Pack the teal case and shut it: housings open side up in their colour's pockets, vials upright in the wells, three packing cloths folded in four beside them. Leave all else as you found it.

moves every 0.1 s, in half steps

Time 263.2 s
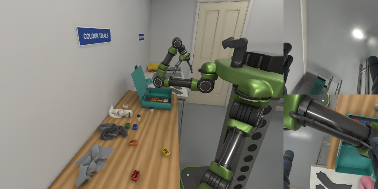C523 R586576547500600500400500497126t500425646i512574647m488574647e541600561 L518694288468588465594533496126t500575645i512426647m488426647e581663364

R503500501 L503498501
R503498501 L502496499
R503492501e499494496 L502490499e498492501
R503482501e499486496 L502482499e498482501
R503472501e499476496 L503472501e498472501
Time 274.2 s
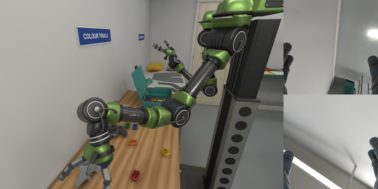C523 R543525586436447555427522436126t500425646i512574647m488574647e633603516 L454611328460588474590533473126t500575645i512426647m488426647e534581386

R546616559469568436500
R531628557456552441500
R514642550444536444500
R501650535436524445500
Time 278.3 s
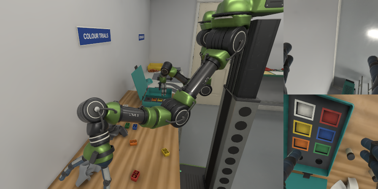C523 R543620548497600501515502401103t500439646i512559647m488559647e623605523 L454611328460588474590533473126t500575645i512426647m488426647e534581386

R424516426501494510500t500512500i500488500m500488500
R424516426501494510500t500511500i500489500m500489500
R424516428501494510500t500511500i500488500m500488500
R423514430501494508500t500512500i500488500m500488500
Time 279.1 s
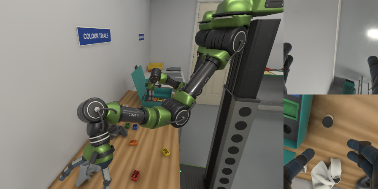C523 R515626525488599503519505402056t500463646i512536647m488536647e601604521 L454612328460588474590533473126t500575645i512426647m488426647e534581386

R394512498497516499500t500508499i500493499m500493499
R393512507497518499500t500518495i500486497m500486497
R395510514497518497500t500505500i500497500m500497500
R397510520497518497500t500497501i500502501m500502501
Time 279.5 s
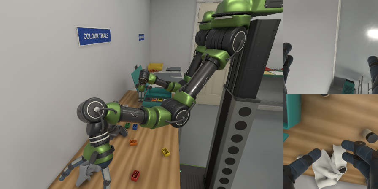C523 R494629524490599503509504400031t500477643i512525645m488525645e583599518 L453612328460588474590533473126t500575645i512426647m488426647e534581386

R399510532496520495500
R403510544496520493500
R406508553495520491500
R411508556496518489500
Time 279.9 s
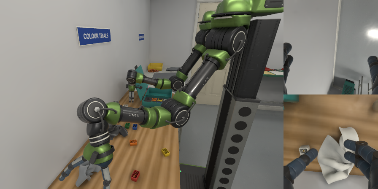C523 R477631531495600501497501400045t500469645i512531647m488531647e564590519 L454612328460588474590533473126t500575645i512426647m488426647e534581386

R426506551497516490500
R444504541498512492500
R468500525
R487498512500504500500
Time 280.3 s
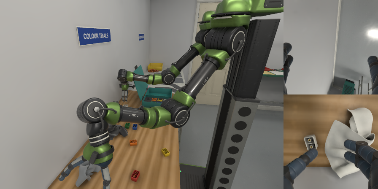C523 R465632538501600500489500401045t500469645i512531647m488531647e550579522 L453612328460588474590533473126t500575645i512426647m488426647e534581386

hold
hold
hold
hold
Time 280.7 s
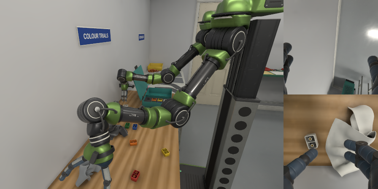C523 R465632538500600500489500401045t500469645i512531647m488531647e550579522 L454612328460588474590533473126t500575645i512426647m488426647e534581386

R501506510500498500500t500502500i500498500m500498500
R500514521500496500500t500506499i500495499m500495499
R499526536500494500500t500502500i500498500m500498500
R498534545500492500500t500507499i500494499m500494499
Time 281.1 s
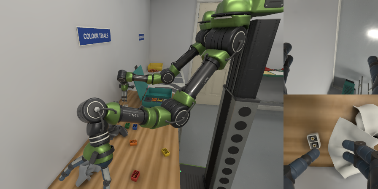C523 R464635542501600500491500400039t500472645i512528646m488528646e549579523 L454612328460588474590533473126t500575645i512426647m488426647e534581386

R496540554501492502500t500498500i500501500m500501500
R496544554501492502500
R497546551501492502500
R497550543
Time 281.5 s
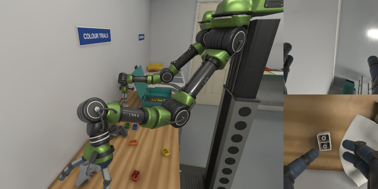C523 R463642550500600500495500400040t500471645i512528646m488528646e549578527 L454612328460588474590533473126t500575645i512426647m488426647e534581386

R499556530501496502500
R501560516
R502556508
R503542503
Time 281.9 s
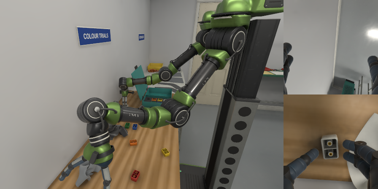C523 R463653553500600500497500400041t500470645i512529646m488529646e547576529 L454612328460588474590533473126t500575645i512426647m488426647e534581386

R503524501
hold
hold
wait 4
R504496501
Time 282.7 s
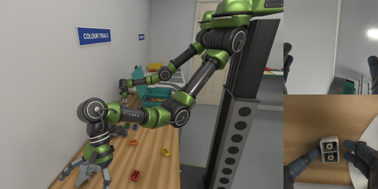C523 R463655553500600500497500400041t500470645i512529646m488529646e546575529 L454612328460588474590533473126t500575645i512426647m488426647e534581386

hold
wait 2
Rt500503500i500497500m500497500
Rt500504500i500496500m500496500
hold
